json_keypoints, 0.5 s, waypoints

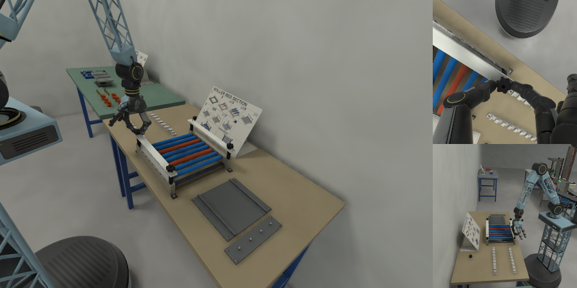R 504 -85 1001, 1 0 -100, -20 98 0, 28, tips 0 -30 175, 30 122 159, 0 21 177, -30 124 158. Base. Camera -107 -816 1519, 76 37 -53, 49 -87 10
{"arm": {"points": [503.3, -84.8, 1120.6, 508.7, -108.4, 1000.7, 499.3, -61.7, 1000.6], "thumb": [0.0, -29.6, 175.0], "index": [30.3, 122.2, 158.6], "middle": [0.0, 21.3, 177.2], "ring": [-30.3, 123.6, 158.1]}, "base": [0.0, 0.0, 0.000]}

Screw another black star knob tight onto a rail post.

{"arm": {"points": [505.7, -84.7, 1121.2, 493.6, -95.1, 1001.3, 517.3, -75.4, 1001.2], "thumb": [0.0, -6.8, 167.1], "index": [30.3, 107.0, 169.2], "middle": [0.0, -11.7, 161.2], "ring": [-30.3, 108.6, 169.8]}}
